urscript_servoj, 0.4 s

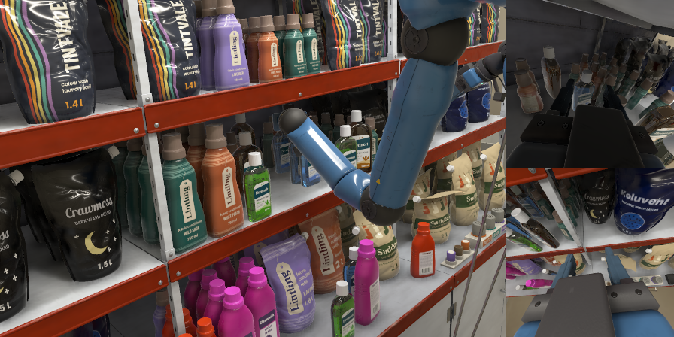R joints 13 16 137 32 -105 -18, 546 -209 569, 72 35 -60, 44 -90 0, 57. L joints 18 13 112 44 -53 -35, 670 276 551, 95 -28 -13, -28 -96 0, 56. Torso joints 819. Base. Camera -627 782 810, 92 -27 -28, -31 -95 -8
servoj([0.2326, 0.2807, 2.3853, 0.5533, -1.8269, -0.3090]) # right
rq_move(102) # right
servoj([0.3138, 0.2184, 1.9584, 0.7693, -0.9314, -0.6137]) # left
rq_move(103) # left
set_torso([0.819])
set_base([0.000, 0.000, 0.0000])

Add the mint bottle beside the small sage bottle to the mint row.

servoj([0.2342, 0.2803, 2.3864, 0.5548, -1.8276, -0.3092]) # right
servoj([0.3776, 0.4299, 1.6421, 0.9718, -1.1339, -0.8476]) # left
